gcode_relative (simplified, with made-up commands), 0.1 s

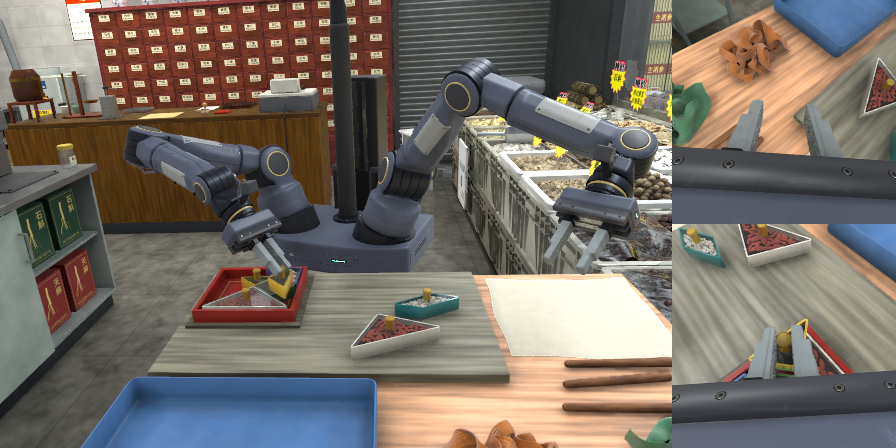R 493 82 119, 20 74 -64, 97 -26 0, 14. L 485 590 199, 73 -35 -59, -44 -90 0, 40. Camera 1281 583 538, -85 -40 -34, -41 91 -5

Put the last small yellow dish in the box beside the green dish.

T1 G91 G1 X-1.1 Y0.5 Z-0.8 A0.0 B-0.1 C0.5 S0.4
